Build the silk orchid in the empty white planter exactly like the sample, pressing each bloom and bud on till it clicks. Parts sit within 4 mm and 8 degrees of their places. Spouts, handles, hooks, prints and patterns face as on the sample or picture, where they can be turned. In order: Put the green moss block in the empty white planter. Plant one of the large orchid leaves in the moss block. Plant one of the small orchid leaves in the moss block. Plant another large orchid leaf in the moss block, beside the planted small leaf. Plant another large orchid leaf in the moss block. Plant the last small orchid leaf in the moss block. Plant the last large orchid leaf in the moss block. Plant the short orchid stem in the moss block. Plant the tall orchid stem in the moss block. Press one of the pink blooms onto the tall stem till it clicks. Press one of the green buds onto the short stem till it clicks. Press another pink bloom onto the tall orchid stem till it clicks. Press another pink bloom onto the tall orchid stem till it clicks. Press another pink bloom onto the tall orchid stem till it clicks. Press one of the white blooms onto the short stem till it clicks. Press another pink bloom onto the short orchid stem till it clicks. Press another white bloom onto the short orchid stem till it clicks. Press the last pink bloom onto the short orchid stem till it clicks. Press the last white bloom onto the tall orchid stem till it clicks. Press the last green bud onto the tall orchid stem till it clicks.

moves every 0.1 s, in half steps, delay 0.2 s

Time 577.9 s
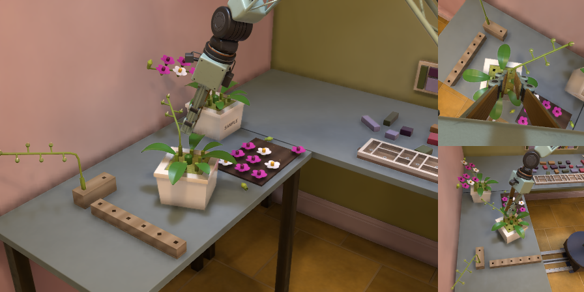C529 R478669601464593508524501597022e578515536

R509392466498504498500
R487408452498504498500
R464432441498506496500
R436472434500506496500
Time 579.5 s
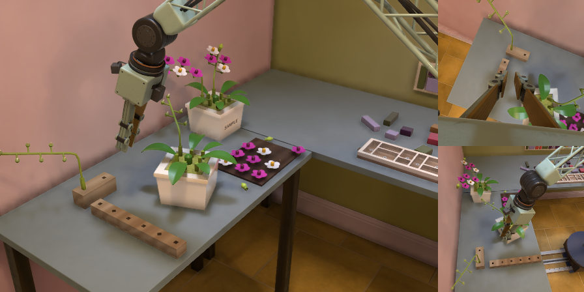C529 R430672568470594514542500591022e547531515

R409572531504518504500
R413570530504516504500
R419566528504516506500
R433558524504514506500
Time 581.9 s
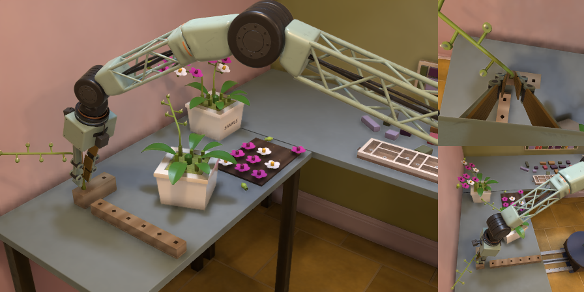C529 R397706580474594522560498580022e520579521

hold
hold
hold
hold
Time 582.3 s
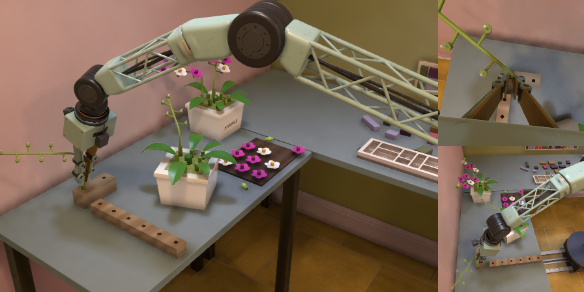C529 R397706580474594522560498580009e520579521

hold
R500484500
R500468500
R500444500
R502438500
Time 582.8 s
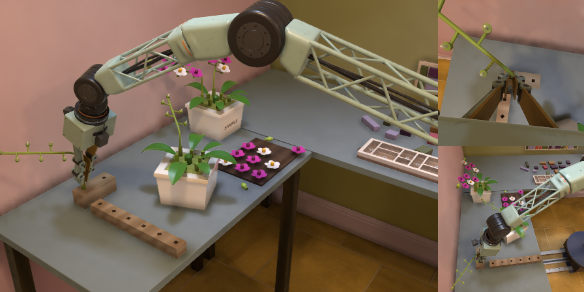C529 R397703580474594522560498580009e521578521

R504442500498498500500
R508454502498496500500
R530460503500492500500
R554452504500488500500
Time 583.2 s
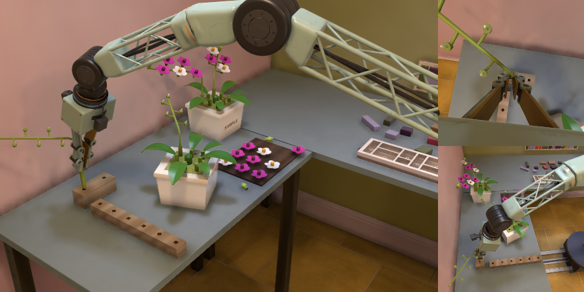C529 R398691580473594521559499581009e523571521

R580438504498486502500
R594436505496486500500
R600440509496486496500
R602440509496484494500
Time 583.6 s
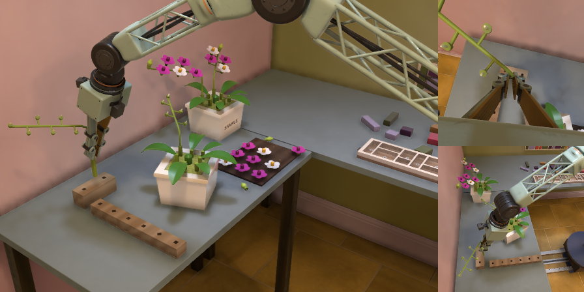C529 R412681581469593519551499586009e535550521

R606448509496484494500
R610458509496484496500
R612472509498484498500
R614488509498482498500
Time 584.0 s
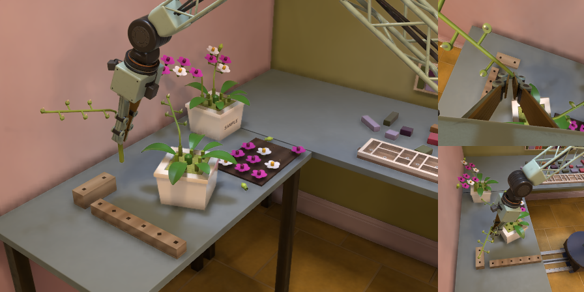C529 R434670583467593515541499591009e551530523

R610504509498482496500
R602518509496484496500
R582528508496488496500
R562530506498490498500
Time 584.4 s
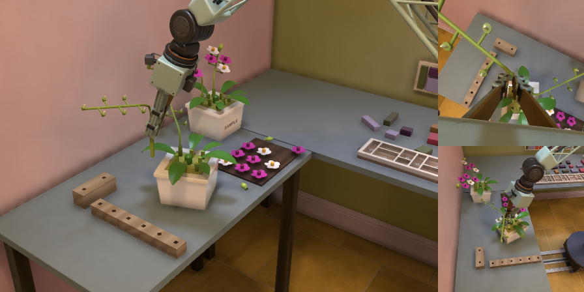C529 R456669585465593511529500596009e565518525

R538528503
R518522501
R506512500500498498500
R502506500500498498500
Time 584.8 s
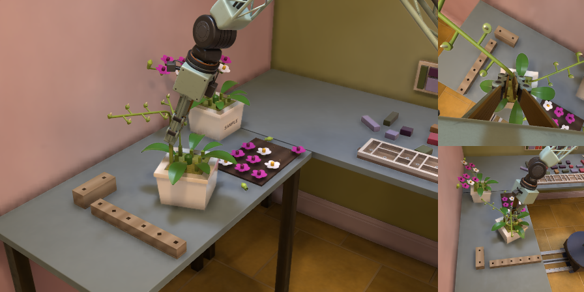C529 R465675585464593509525500597009e568517528

hold
hold
R500506502500502500500
R500512502
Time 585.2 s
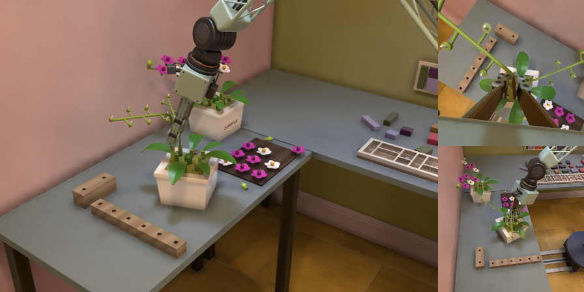C529 R466676585465593509524500597009e568518528

R498518500
R500518500
R500514500
R500512500500502502500
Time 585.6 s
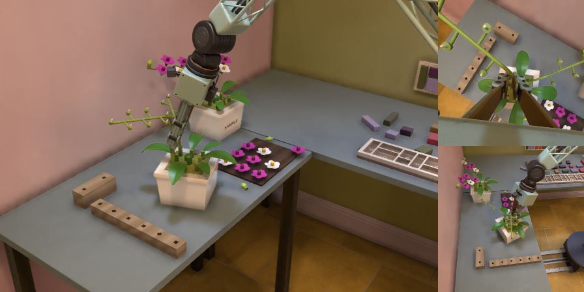C529 R466679586466593509525500597009e566519529

R500508500
hold
hold
R498516500
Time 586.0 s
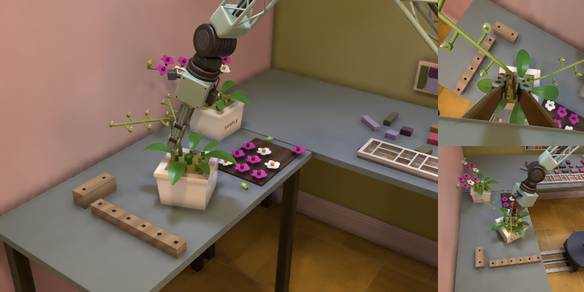C529 R466680585465593509526500597009e566520529

R498528500
R498544500
R500550500
R500552500
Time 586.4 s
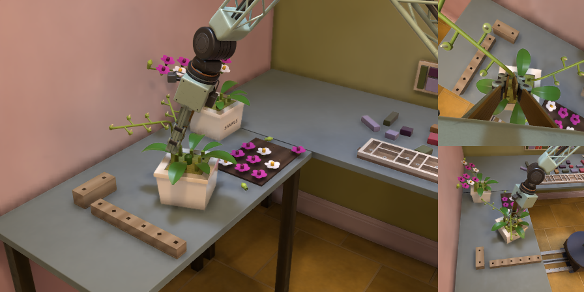C529 R466684585465593509526500597009e565522530

R500548500
R498536500
R498526500
hold
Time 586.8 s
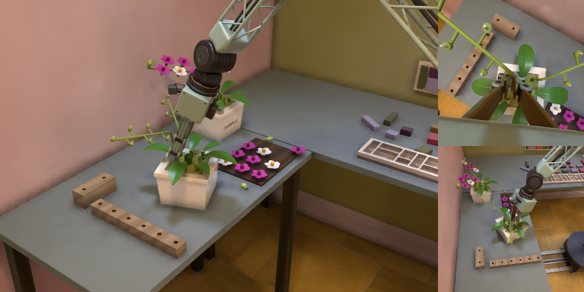C529 R466691585464593510526500597009e562525532

R500526500
hold
hold
R500520500
R500514500
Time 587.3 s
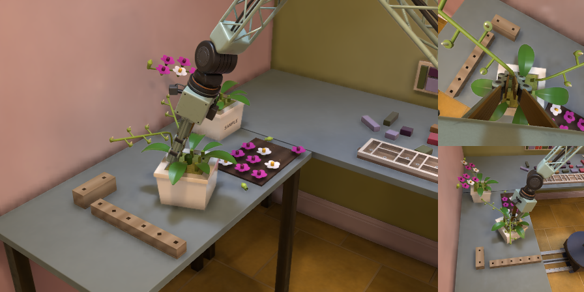C529 R466691586464593510526500597009e562525533

R500508500
R500504500500500498510
R500502500500500498507
hold
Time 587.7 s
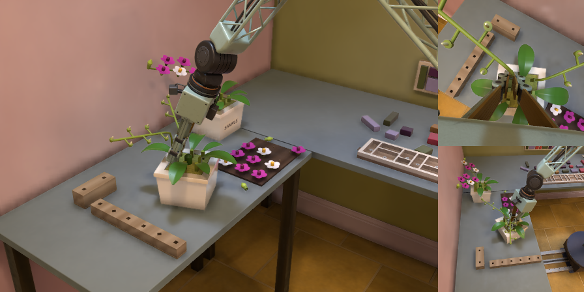C529 R466691586464593510526500597009e562525532

hold
hold
hold
R500502500
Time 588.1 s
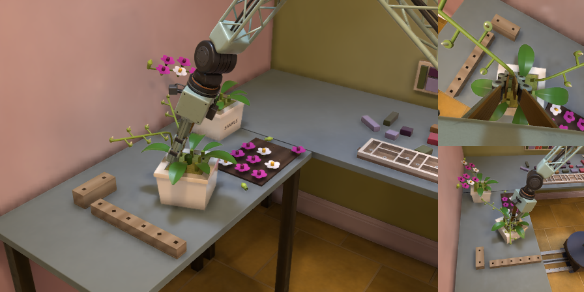C529 R466691586464593510526500597013e562525532

hold
hold
hold
R504488500
R510474498500500500509
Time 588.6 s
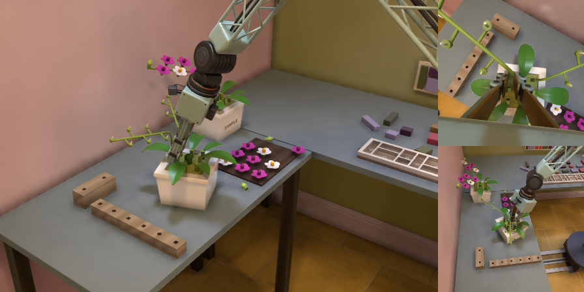C529 R466691586465593509526500597016e562525532

R516462496
R518460495500498498500
R528466495500498492500
R544474493502498486500
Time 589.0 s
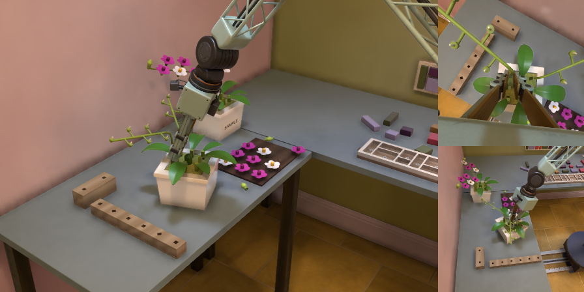C529 R468685585464593510526500597024e566521530

R570478492505498482500
R592476493509498480500
R606474501509500480500
R606478511509500480500
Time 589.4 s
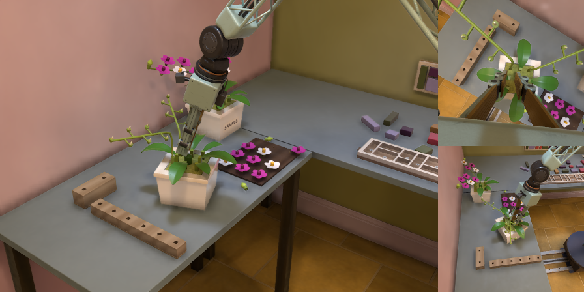C529 R479680584473595511524495597025e572514526

R601484533505498478500
R592494553503496474500
R572518572497496474500
R556542582493496478500
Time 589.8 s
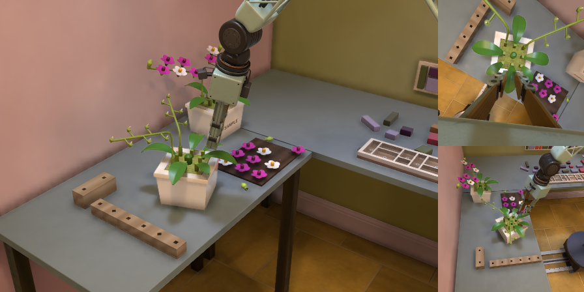C529 R500675587484597517521487597025e579508526

R542562585490496484500
R536572579490496488500
R530578573490496492500
R528582569492496494500
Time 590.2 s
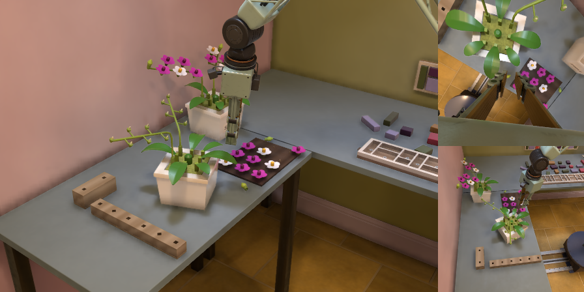C529 R511684604496599510516491598025e577519541

R526580563492496496500
R522576553494498498500
R517566542496498500500
R513554530498498500500
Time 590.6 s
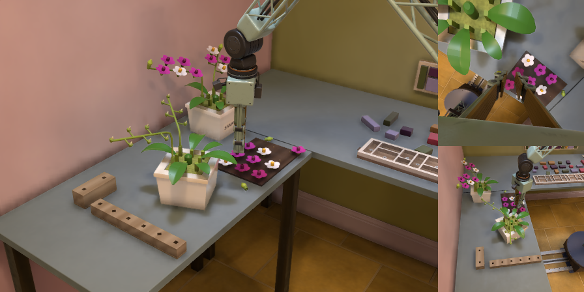C529 R516700617500600502513498599025e574534557

R509536518
R502522510
R500510502
hold
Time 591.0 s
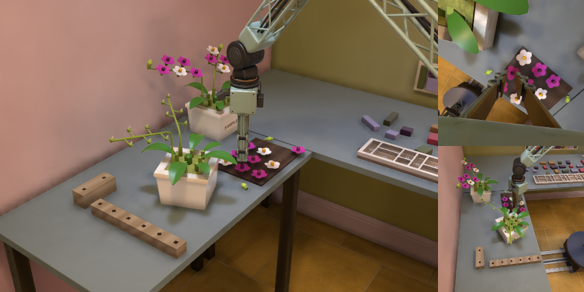C529 R519710623500600499512501599025e573541563

hold
hold
R500508500
R500518500
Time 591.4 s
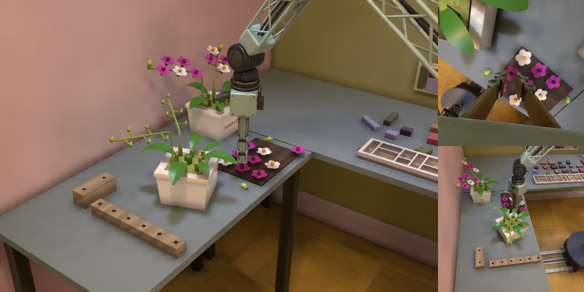C529 R519711623500600500512500599025e573540563

R500528500
R500530500
R500524500
R500514500
